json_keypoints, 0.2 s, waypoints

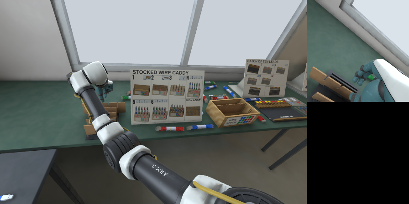R 716 -249 902, 0 0 -100, 86 -51 0, 22, tips 15 28 125, 24 65 125, 7 66 125, -9 40 66, -21 39 60. Base. Head -40 32. Camera 132 -60 1338, 57 -55 -61, -64 -76 9
{"arm": {"points": [716.1, -248.9, 1021.6, 697.9, -238.3, 901.6, 734.5, -259.9, 901.7], "thumb": [14.9, 27.8, 124.7], "index": [24.1, 64.8, 125.0], "middle": [6.7, 65.7, 124.9], "ring": [-9.5, 39.7, 66.2], "little": [-21.5, 39.2, 59.7]}, "base": [0.0, 0.0, 0.000], "head": [-0.700, 0.551]}

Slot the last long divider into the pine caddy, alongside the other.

{"arm": {"points": [715.7, -248.6, 1005.7, 702.5, -241.0, 885.7, 728.9, -256.5, 885.7], "thumb": [15.9, 40.8, 121.7], "index": [23.1, 60.8, 124.0], "middle": [5.7, 61.7, 123.9], "ring": [-9.5, 40.7, 64.2], "little": [-21.5, 39.2, 57.7]}, "head": [-0.698, 0.551]}
